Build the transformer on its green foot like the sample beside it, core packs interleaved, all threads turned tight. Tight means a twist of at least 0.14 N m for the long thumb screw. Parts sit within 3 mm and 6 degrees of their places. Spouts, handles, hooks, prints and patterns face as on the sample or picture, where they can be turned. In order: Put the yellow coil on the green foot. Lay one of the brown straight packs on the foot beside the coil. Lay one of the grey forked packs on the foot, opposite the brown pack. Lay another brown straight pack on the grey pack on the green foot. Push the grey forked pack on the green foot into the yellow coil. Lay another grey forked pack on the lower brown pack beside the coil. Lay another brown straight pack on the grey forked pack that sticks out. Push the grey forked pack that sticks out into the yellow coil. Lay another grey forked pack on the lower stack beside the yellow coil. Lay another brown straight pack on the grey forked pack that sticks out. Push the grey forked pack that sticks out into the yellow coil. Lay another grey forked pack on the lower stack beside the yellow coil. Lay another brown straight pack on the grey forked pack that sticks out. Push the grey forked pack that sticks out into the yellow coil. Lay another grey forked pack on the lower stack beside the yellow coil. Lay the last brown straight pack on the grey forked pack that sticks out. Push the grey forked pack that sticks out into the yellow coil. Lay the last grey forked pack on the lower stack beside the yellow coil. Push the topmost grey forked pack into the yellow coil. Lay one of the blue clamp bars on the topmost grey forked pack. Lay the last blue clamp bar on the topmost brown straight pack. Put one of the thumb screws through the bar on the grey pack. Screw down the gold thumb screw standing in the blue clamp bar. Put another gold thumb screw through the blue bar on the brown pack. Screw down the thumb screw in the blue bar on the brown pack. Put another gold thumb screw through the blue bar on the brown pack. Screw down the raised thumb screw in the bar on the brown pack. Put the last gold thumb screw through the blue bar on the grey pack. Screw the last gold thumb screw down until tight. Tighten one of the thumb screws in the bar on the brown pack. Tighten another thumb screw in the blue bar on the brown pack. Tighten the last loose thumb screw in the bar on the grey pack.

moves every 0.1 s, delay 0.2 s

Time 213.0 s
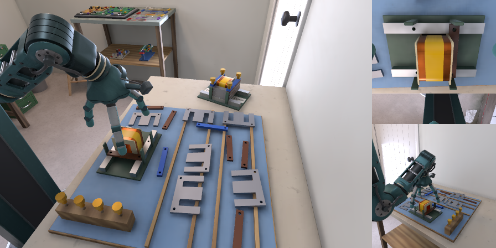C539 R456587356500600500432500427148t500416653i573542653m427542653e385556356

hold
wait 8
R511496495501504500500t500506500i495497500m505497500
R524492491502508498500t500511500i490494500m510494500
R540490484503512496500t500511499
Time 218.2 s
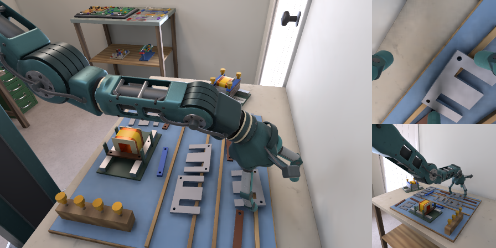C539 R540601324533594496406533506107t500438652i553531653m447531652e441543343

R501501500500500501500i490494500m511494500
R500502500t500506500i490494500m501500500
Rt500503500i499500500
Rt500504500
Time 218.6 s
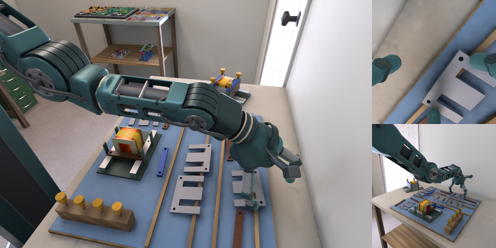C539 R540601324533594496406533506093t500449652i549528653m451528652e442542343

Rt500504500i501501500m501500500
Rt500501500i498499500m503499500
Rt500506499i489493499m511494500
Rt500514497i478487497m522487498
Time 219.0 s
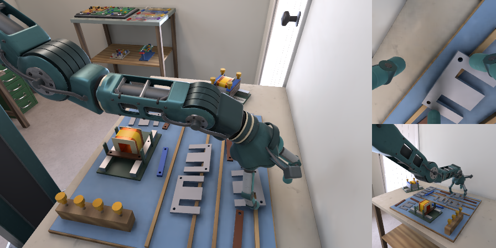C539 R540601324532595496406532506090t500453653i548528652m450529652e442542343

Rt500522494i467481492m533481493
R500501500
R500500500t500509497
R500498500t500502500
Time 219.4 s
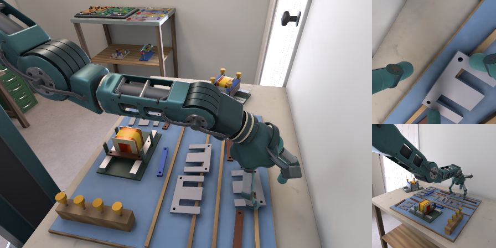C539 R540601324532595496406532506080t500467650i548528652m450529652e442542342

R500496500t500499501
R500492500
R500489500
R500488500
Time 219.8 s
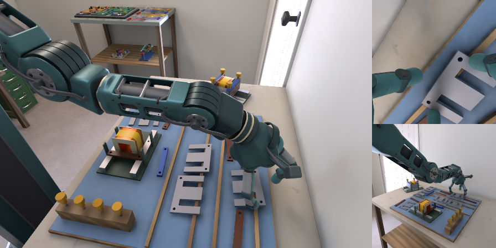C539 R540601324532595496406532506075t500476647i548528653m450529652e442542343

R500489500
R500492500
hold
hold
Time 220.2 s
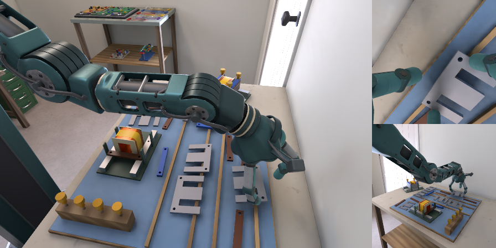C539 R540597324532595496406533506075t500475648i548528653m450529652e441543343

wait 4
R500499502
R502497510500498500500
R503496521500495500500
R495495535500489501500
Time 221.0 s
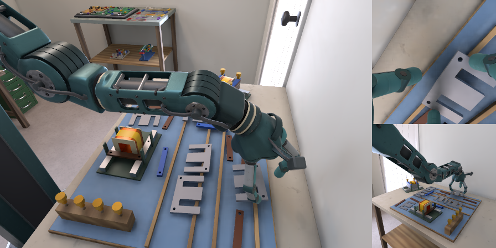C539 R541596324532595496406533506075t500475648i548528653m450529652e441543343

R484495545500483502500
R472495548500478503500
R466496546500476503500
R461497543500475503500
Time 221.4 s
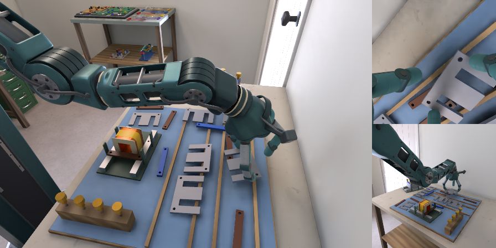C539 R537594339531595501406531489075t500475648i548528653m450529652e438547347

R459498541500475503500
R457498539500474503500
R455499538499474504500
R454499536499474504500
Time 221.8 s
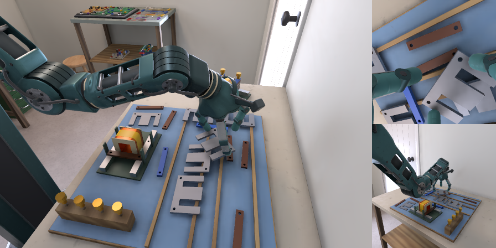C539 R521593357526596511414528457075t500475648i548528653m450529652e429556351

R452500534499474503500
R451500532499474503500
R450501530498475503500
R449502527498475503500
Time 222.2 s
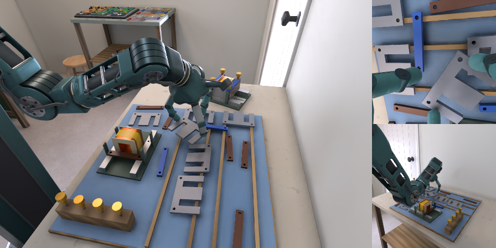C539 R505593371518597516431524431075t500475648i548528653m450529652e420562355

R447504523498475503500
R446506516498477503500
R448508508499480502500
R460509499499487502500
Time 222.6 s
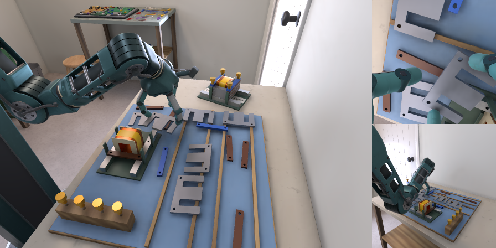C539 R481594383508598518463519409075t500475648i548528653m450529652e410567357

R474508493500493501500
R488504493500497501500
hold
hold
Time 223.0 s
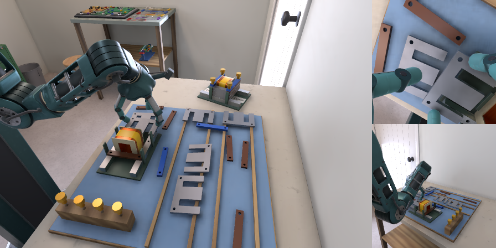C539 R466598383505598518478518404075t500475648i548528653m450529652e400570358

hold
hold
hold
hold
hold
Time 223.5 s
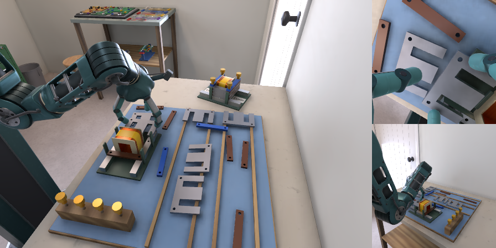C539 R466598382504598518479518404075t500475648i548528653m450529652e399571357

R501501498499503500500
R501502497499505500500
R499502495
R499501495
R500500496
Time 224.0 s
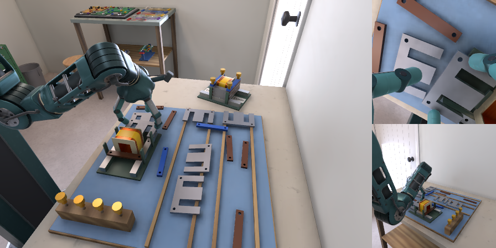C539 R466598382505598517475518405075t500475648i548528653m450529652e399571357

R501500497
R500500497500498500500
R498499497500496500500
R497499495
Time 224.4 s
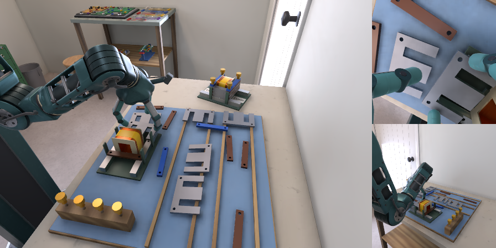C539 R466599380505598517475518405075t500475648i548528653m450529652e398571357

R497499494
R498500493
R498499494
R498499495
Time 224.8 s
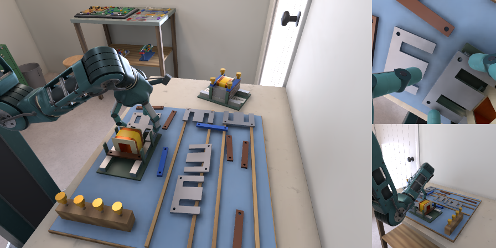C539 R465599378504598517478518404075t500475648i548528653m450529652e398571356

R499499496
hold
hold
hold
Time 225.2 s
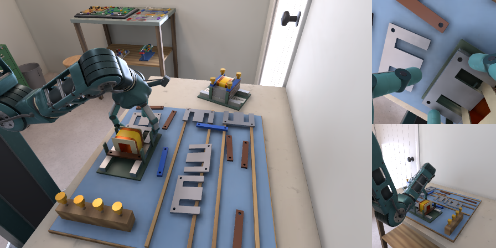C539 R465599376504598517478518404075t500475648i548528653m450529652e398571356

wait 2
R499499498
R499499496
R499500495
hold
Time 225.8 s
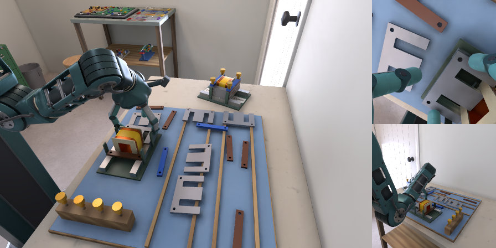C539 R464599375504598517478518404075t500475648i548528653m450529652e398571356

R500500498
hold
hold
hold
